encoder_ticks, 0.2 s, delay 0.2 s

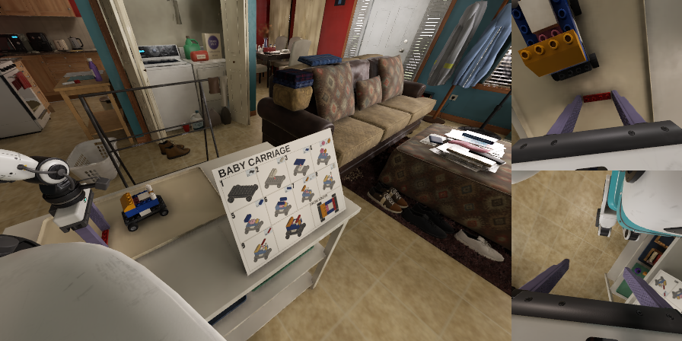R joints 113 52 -70 137 -52 104 -88, 242 -185 285, 0 0 -100, 0 100 0, 128. L joints 38 123 -88 105 -69 43 -53, 135 623 18, -1 0 -100, -44 -90 0, 71. Torso joints 328. Base. Head 35 38. Camera 141 50 530, 65 45 -62, 57 -82 0
3338,2641,1246,3602,1462,3226,1045,128,2475,3443,1045,3242,1263,2535,1448,71,328,0,0,2048,2446,2480

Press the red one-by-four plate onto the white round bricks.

3338,2642,1247,3602,1462,3226,1044,128,2475,3458,1060,3250,1268,2551,1446,53,329,0,0,2048,2446,2480
